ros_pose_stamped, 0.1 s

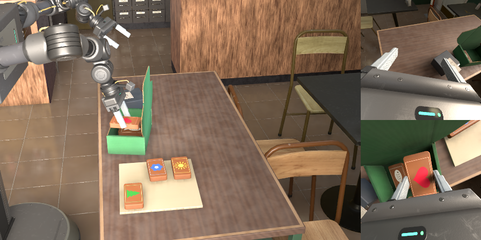R 566 -151 980, 33 -5 -94, -13 -99 0, 60. L 517 336 1117, 81 -27 -51, -37 -93 -9, 110. Base. Camera 742 -1604 1824, 2 86 -50, 100 -2 0
right_pose: {position: {x: 0.5665, y: -0.1514, z: 0.9796}, orientation: {x: 0.983, y: -0.066, z: 0.169, w: 0.012}}
right_gripper: {position: 0.0602}
left_pose: {position: {x: 0.5169, y: 0.3359, z: 1.1169}, orientation: {x: 0.850, y: -0.185, z: 0.491, w: 0.054}}
left_gripper: {position: 0.1100}
base: {forward: 0.0000, left: 0.0000, turn_left: 0.000}

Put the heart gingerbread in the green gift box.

right_pose: {position: {x: 0.5684, y: -0.1410, z: 0.9789}, orientation: {x: 0.985, y: -0.041, z: 0.170, w: 0.008}}
right_gripper: {position: 0.0574}
left_pose: {position: {x: 0.5170, y: 0.3356, z: 1.1168}, orientation: {x: 0.850, y: -0.185, z: 0.491, w: 0.054}}
base: {forward: 0.0001, left: 0.0000, turn_left: 0.000}
